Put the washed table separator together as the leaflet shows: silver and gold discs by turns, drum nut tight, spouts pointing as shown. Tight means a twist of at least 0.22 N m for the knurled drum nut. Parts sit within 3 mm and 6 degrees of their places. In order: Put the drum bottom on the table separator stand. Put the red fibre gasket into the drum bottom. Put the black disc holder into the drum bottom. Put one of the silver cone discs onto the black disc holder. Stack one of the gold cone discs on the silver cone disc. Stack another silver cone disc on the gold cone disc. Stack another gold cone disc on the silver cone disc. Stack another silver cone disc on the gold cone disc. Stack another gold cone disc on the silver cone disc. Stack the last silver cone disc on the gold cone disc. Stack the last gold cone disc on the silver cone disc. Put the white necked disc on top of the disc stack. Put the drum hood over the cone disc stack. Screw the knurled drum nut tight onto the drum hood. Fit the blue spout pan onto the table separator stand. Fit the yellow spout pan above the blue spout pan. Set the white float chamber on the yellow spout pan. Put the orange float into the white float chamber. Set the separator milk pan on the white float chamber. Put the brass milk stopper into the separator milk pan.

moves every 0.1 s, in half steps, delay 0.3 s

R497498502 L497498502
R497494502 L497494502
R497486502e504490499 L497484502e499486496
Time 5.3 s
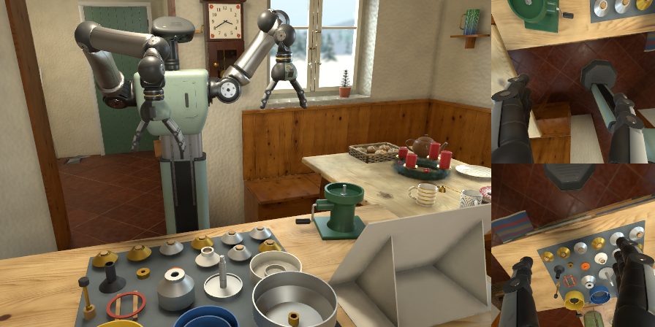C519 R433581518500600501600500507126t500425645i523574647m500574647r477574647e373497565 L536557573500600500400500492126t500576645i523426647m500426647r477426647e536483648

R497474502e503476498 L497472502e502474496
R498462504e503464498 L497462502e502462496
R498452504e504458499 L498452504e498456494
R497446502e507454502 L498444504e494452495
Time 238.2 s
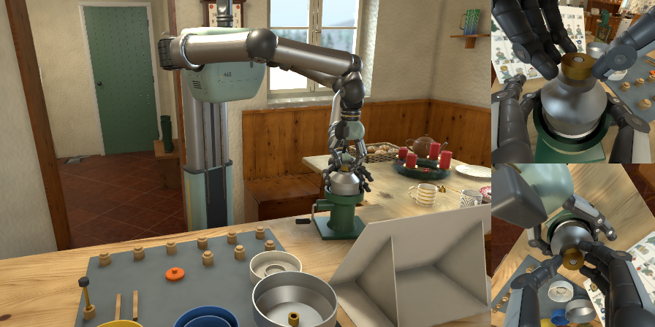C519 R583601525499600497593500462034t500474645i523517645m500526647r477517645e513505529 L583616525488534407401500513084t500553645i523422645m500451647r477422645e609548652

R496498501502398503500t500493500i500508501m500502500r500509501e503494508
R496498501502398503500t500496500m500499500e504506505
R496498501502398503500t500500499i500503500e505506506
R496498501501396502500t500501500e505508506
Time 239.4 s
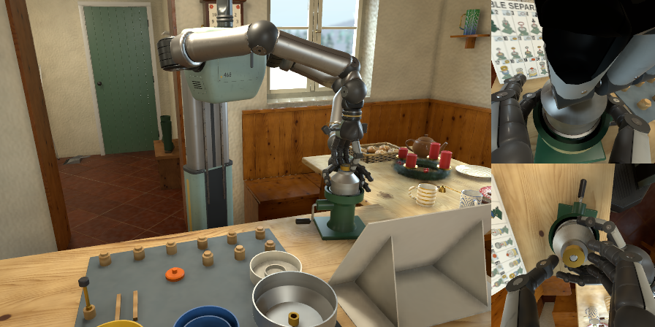C519 R584601525498600498462501593045t500468645i523530646m500531647r477530647e514501531 L583616525488534407401500513084t500553645i523422645m500451647r477422645e609548652

R494498499502398503500e504506505
R496498501502398503500e505506506
R497500502502398503500e505508506
R496498501502398503500e502504503
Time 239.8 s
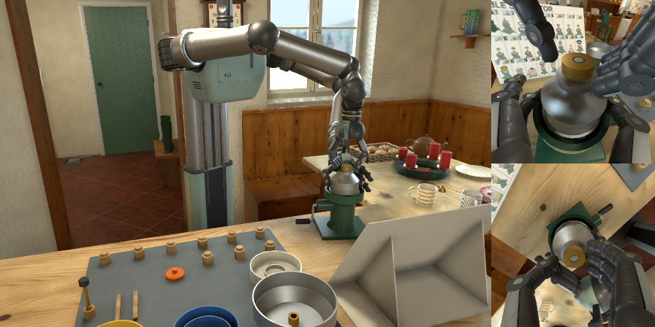C519 R583601525497600497408499539045t500468645i523530646m500531647r477530647e514500532 L583616525488534407401500513084t500553645i523422645m500451647r477422645e609548652

R494498502501398502500e501504502
R496498501501396502500e501502502
R496498501501398504500e504504505
R496498501501398504500e504506505
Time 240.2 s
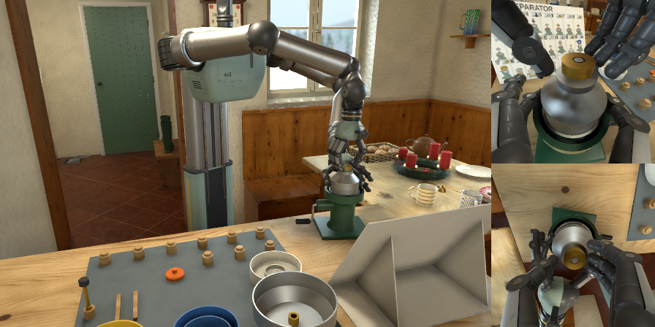C519 R583601525497600497407496464045t500468645i523530646m500531647r477530647e514500532 L583616525488534407401500513084t500553645i523422645m500451647r477422645e609548652

R497498502502396503500
R496498501502404503500
R496496501501442502500
R496498501500480500500
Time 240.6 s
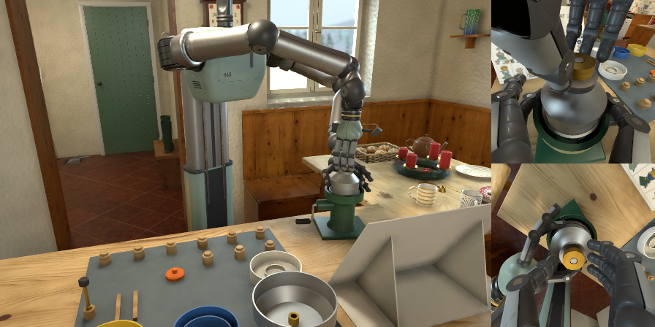C519 R583601525498600496460496408045t500468645i523530646m500531647r477530647e514500531 L583616525488534407401500513084t500553645i523422645m500451647r477422645e609548652

hold
hold
R496498501500508500500t500502500i500499500m500497499r500498500
R496498501499522498500t500505500i500495500m500494499r500495500
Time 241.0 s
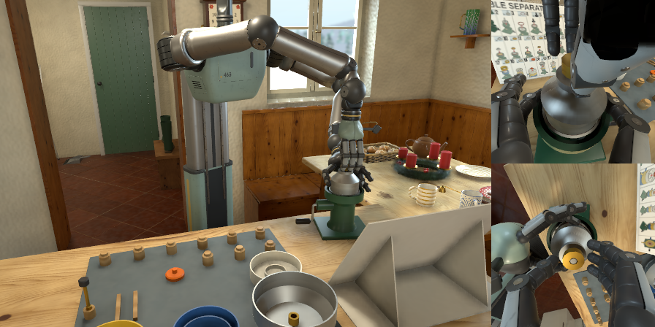C519 R583601525498600497504497400045t500468645i523530646m500531647r477530647e514497532 L583616525488534407401500513084t500553645i523422645m500451647r477422645e609548652

R494498502499554496500t500509500i500492500r500492500
R494498502499586496500t500505500i500495500m500495500r500495500
R496498501499602496500t500505500i500495500m500496500r500495500
R496500501498604497500t500505500i500496500m500501500r500496500
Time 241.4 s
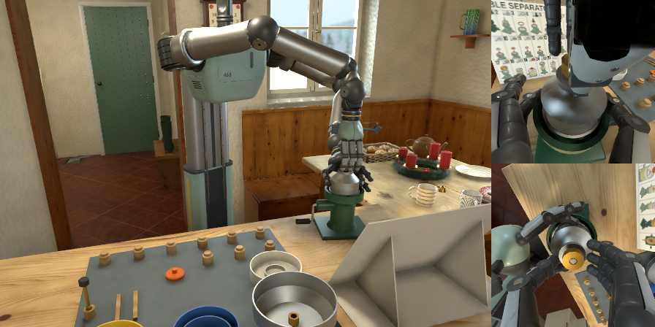C519 R583601525498600496498496400041t500469645i523529646m500528646r477528647e514497532 L583616525488534407401500513084t500553645i523422645m500451647r477422645e609548652

R494500502498604497500t500508498i500497499m500497499r500497499
R495498504499602496500t500515495i500494498m500492498r500494498
R496498501499602496500t500518492i500492497m500487496r500492497e505512506
R494498499498606497500t500515494i500494498m500487497r500494498
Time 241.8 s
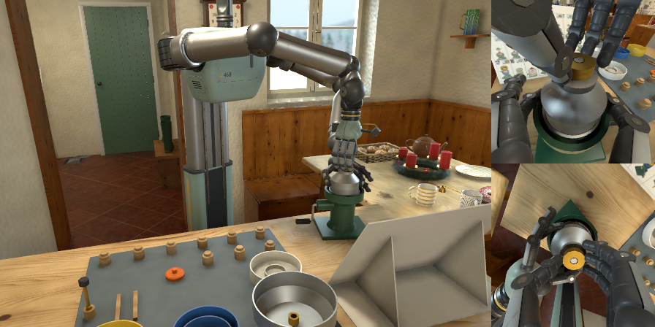C519 R583601525498600496433496426033t500475645i523522646m500526647r477522647e513503530 L583616525488534407401500513084t500553645i523422645m500451647r477422645e609548652

R493498501498604497500t500515494i500495499m500485496r500495499e505506506
R494498502499604496500t500513495i500498500e503498508
R494496502498602497500r500499500
R495498504496604495500t500512496e505506506
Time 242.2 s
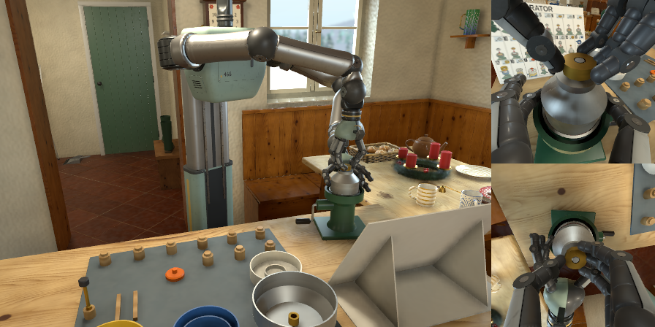C519 R584601525498600496401498484029t500480644i523516644m500527647r477515644e514506530 L583616525488534407401501513084t500553645i523422645m500451647r477422645e609548652

R495498504498604494500m500486497e501504504
R494498502498604494500t500511496i500501500r500501500e501498504
R495498504499602496500t500510497e504502505
R495498504499604496500i500502501m500488498r500501501e504504505
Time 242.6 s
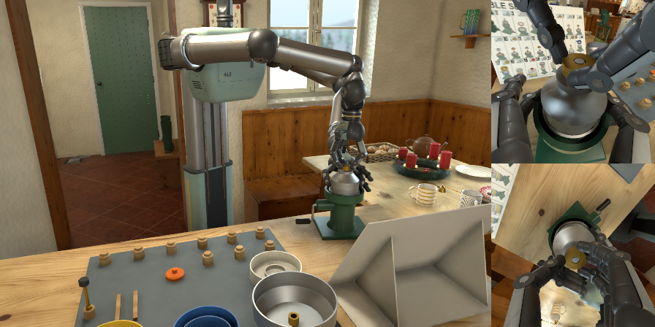C519 R583601525497600496419500559029t500480644i523514644m500527646r477513644e514506530 L583616525488534407401501513084t500553645i523422645m500451647r477422645e609548652

R497498502496604495500t500509497e504506505
R497498502496604495500m500489498e503502508
R497498502499602496500t500509497r500501500e502504506
R498498501499604496500t500508497i500501500m500490497e504506505 Le501498494
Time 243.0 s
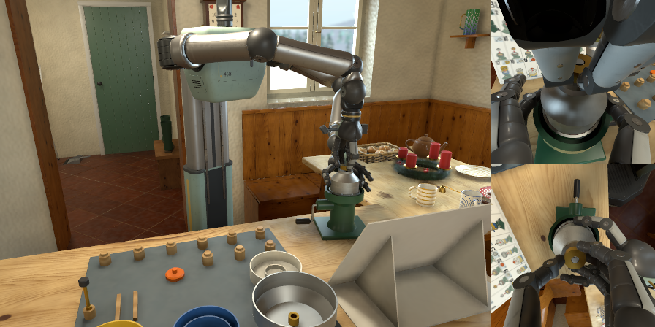C519 R583601525498600497494503600030t500479644i523514644m500526647r477514644e514506530 L583616525488534407401501513084t500553645i523422645m500451647r477422645e609548652

R498498501496602495500e504506502
R498498501496604495500t500507498m500490498e505500506
R497498502499604496500t500509497e503500508
R498498501499604496500t500511497
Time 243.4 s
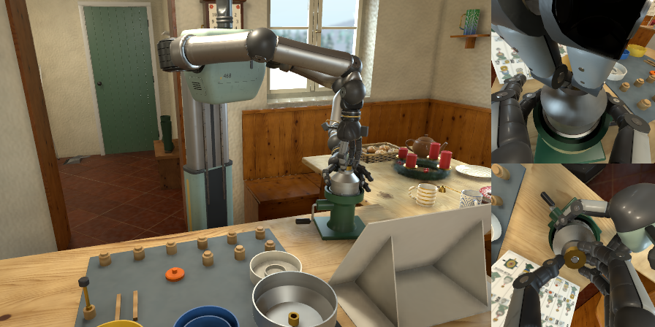C519 R583601525498600497566503575030t500478644i523515645m500526647r477515645e513506530 L583616525488534407401500513084t500553645i523422645m500451647r477422645e610548652

R497498500496604495500i500499500r500499500e502506503
R497498500496604495500e502498503
R498498501498602497500
R498498501499596496500t500510497i500501500r500501500
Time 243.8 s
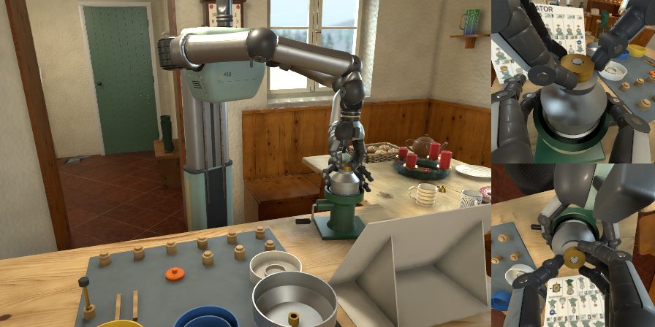C519 R583601525498600497600502506030t500477645i523516645m500525647r477515645e513506529 L583616525488534407401500513084t500552645i523422645m500451647r477422645e609548652

R497498500499560496500t500509497
R497498500499520498500
R497498500t500508498m500491498
hold
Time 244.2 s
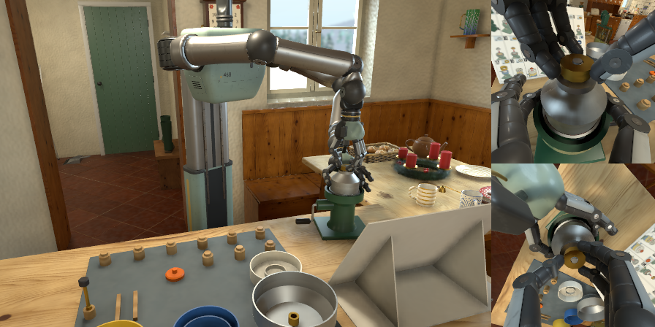C519 R583601525498600497581500442030t500478645i523515645m500525647r477514645e513508529 L583616525488534407401500513084t500552645i523422645m500451647r477422645e609548652

Rt500506498m500493498
R497498500500492500500t500502499m500498499
R497498500500478500500t500500499m500501500e505492506
R499498498500444500500t500499500i500501500r500501500
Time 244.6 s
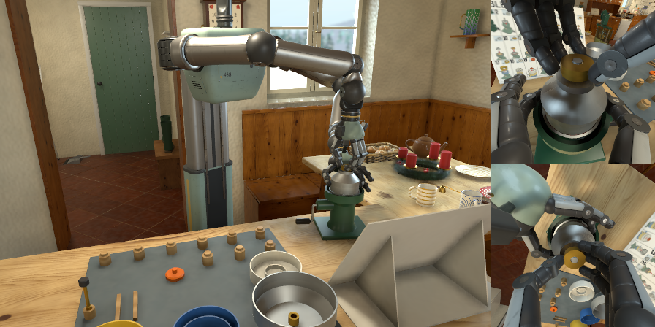C519 R583601525498600497570499428030t500477645i523516645m500525647r477515645e513509529 L583616525488534407401500513084t500552645i523422645m500451647r477422645e609548652

R499498498501412502500i500502500m500501500r500502500
R497498500500398503500i500502500m500502500r500502500
R497498500500396503500t500499500i500504500m500504500r500504500e504476512
R496496498502396503500t500495500i500509501m500506500r500510501
